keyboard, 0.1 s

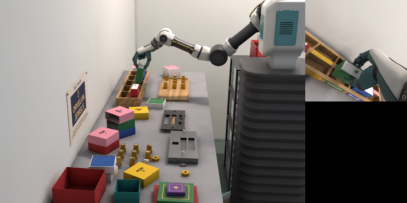R -64 585 2221, -15 99 8, -98 -16 7, 31, tips 15 24 124, 24 70 125, 6 70 125, -10 43 56, -22 42 51. Base. Camera 738, 0 34 94, 100 0 0

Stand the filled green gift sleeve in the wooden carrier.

> f3 x15
